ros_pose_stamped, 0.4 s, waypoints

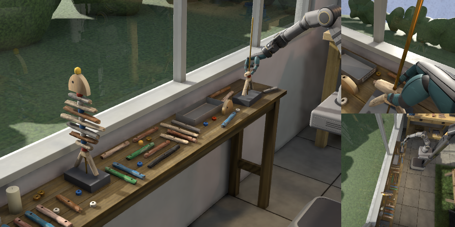R 575 4 158, -3 53 -85, 100 5 0, 10, tips 12 23 104, 13 53 105, 5 38 52. Base. Camera -447 2008 957, 55 -72 -42, -80 -60 0
pose: {position: {x: 0.5751, y: 0.0036, z: 0.1581}, orientation: {x: -0.663, y: -0.696, z: -0.190, w: 0.200}}
gripper: {position: 0.0097}
thumb: {thumb_x: 0.0118, thumb_y: 0.0232, thumb_z: 0.1040}
index: {index_x: 0.0128, index_y: 0.0528, index_z: 0.1051}
middle: {middle_x: 0.0053, middle_y: 0.0381, middle_z: 0.0523}
base: {forward: 0.0000, left: 0.0000, turn_left: 0.000}

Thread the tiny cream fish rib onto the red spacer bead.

pose: {position: {x: 0.5746, y: 0.0034, z: 0.1562}, orientation: {x: -0.663, y: -0.696, z: -0.190, w: 0.200}}
gripper: {position: 0.0121}
thumb: {thumb_x: 0.0128, thumb_y: 0.0218, thumb_z: 0.1042}
index: {index_x: 0.0126, index_y: 0.0562, index_z: 0.1056}
middle: {middle_x: 0.0053, middle_y: 0.0382, middle_z: 0.0522}
base: {forward: 0.0000, left: -0.0002, turn_left: 0.000}
